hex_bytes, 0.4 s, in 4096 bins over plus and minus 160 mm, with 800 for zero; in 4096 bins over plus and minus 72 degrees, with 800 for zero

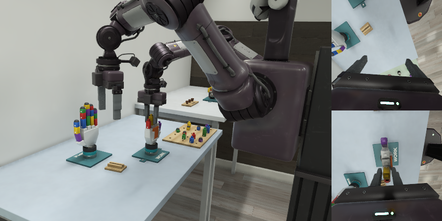R -46 305 1049, 0 100 0, 91 0 -42, 27. L -160 196 759, 0 100 0, 54 0 -84, 110. Base. Camera 466, 1 24 97, 100 -5 0

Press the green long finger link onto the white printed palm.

96788F517800800800C15800800800800800800000800800800
